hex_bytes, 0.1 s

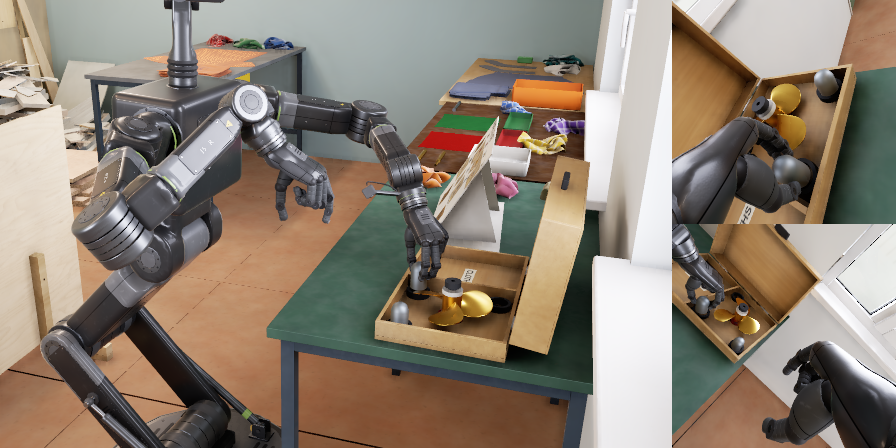R -47 474 1275, 0 100 0, 99 0 -11, 41, tips 15 8 124, 15 85 126, 6 43 74, -10 40 66, -21 39 60. L 195 685 1503, 0 100 0, -47 0 88, 29, tips 15 -23 125, 24 -67 126, 6 -67 125, -10 -43 56, -22 -42 51. Base. Camera 1556, 1 36 93, 100 -2 0

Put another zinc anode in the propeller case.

80080080080080080091C8008008008008008008008008008008008008008008007FC802820800800800DA2800800800800800800800800800800800800800800800800800800
